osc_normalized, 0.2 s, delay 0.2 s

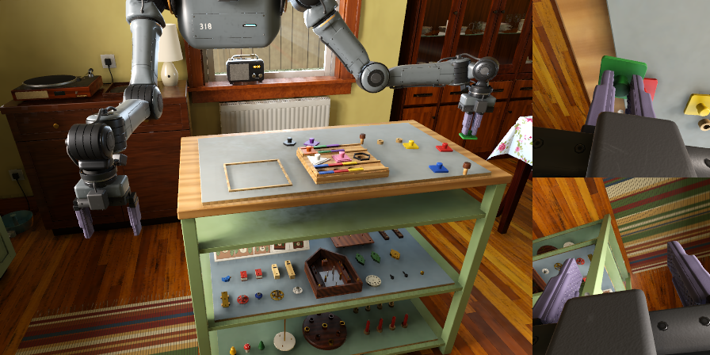R 599 -276 77, 0 0 -100, 0 -100 0, 94. L 162 810 109, 0 -1 -100, -22 -97 1, 18. Base. Camera 1290 13 542, -89 7 -45, 8 100 -1

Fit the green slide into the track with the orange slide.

[0.000, 0.000, 0.000, 0.000, 0.000, 0.000, -1.00, 0.000, 0.000, 0.000, 0.000, 0.000, 0.000, 0.71, -0.301, -0.037, -0.005]
